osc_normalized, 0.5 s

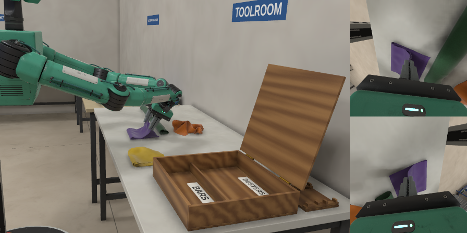R 660 17 907, -46 17 -87, -89 -2 46, 3. L 658 137 912, -44 -19 -88, 89 1 -45, 3. Base. Camera 299 -1587 1378, 28 93 -24, 96 -28 4

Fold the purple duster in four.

[0.004, -0.002, -0.009, -0.001, 0.010, 0.000, 0.98, 0.005, -0.001, -0.010, 0.000, 0.013, 0.000, 0.94, 0.000, 0.000, 0.000]
